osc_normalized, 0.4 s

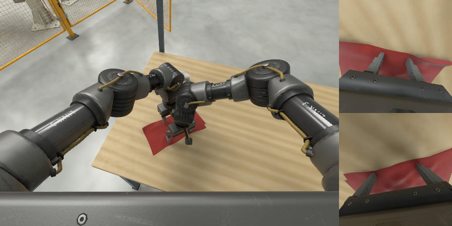R 454 -51 14, 5 3 -100, -46 89 0, 110. L 545 -6 14, -4 -2 -100, 47 -88 0, 60. Base. Head 0 58. Camera 118 0 746, 53 0 -85, 0 -100 0

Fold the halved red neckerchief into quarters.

[0.002, 0.001, 0.042, 0.000, 0.000, 0.000, -1.00, -0.001, 0.000, 0.039, 0.000, 0.000, 0.000, -0.09, 0.000, 0.000, 0.000, 0.000, 0.000]
